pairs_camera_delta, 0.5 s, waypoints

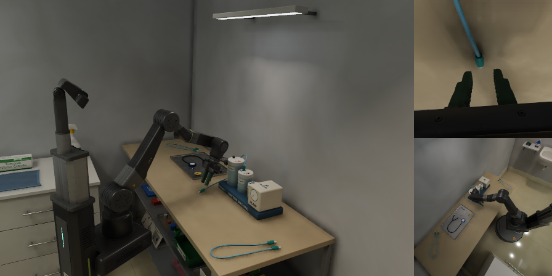R -11 249 1804, -38 92 6, 53 27 -80, 30. Base. Camera 833, 4 -95 -29

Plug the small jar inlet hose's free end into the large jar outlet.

position x=-13 y=+40 z=+10 rotation rx=-0.5 ry=+0.8 rz=+0.7 | base forward=+0 left=+0 turn_left=+0.0
